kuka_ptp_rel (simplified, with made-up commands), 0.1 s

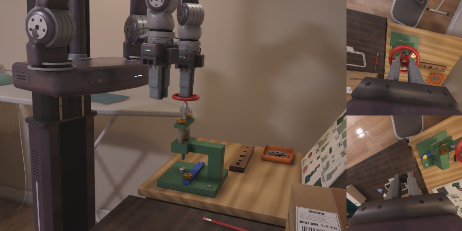R joints -16 12 16 117 0 35 16, 368 -102 308, -1 0 -100, -1 100 0, 21. L joints -21 5 29 118 0 29 36, 329 85 283, -1 0 -100, -27 96 0, 24. Torso joints 794. Base. Camera 906 -805 469, -56 80 -24, 81 58 4

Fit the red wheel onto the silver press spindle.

R: GRIP(0.0)
L: PTP_REL {A1 0.04, A2 0.20, A3 0.24, A4 0.02, A5 -0.01, A6 -0.45, A7 -0.28}
L: GRIP(0.0)
